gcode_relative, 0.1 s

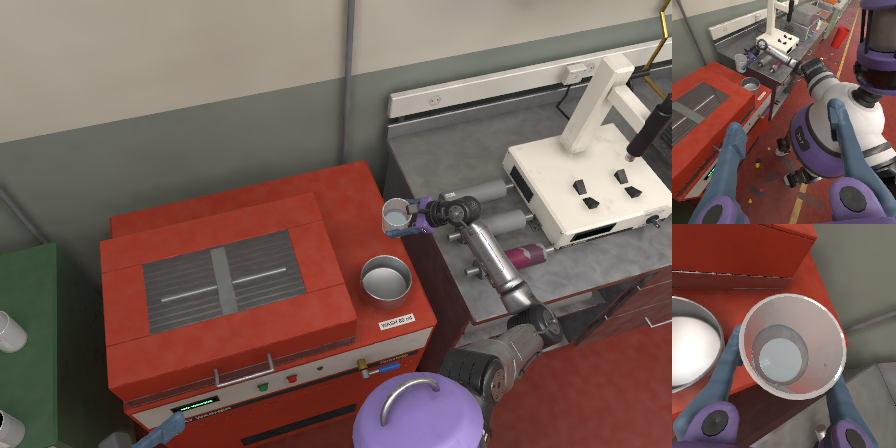R 360 -676 157, 78 4 -63, 24 -94 24, 81. L 356 78 592, -37 -80 -47, -90 18 40, 100. Camera 144 120 1314, 25 -50 -83, -88 -47 2

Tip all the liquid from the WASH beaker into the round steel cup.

T1 G91 G1 X-0.7 Y0.7 Z0.3 A-0.2 B-0.1 C0.2 S74.8
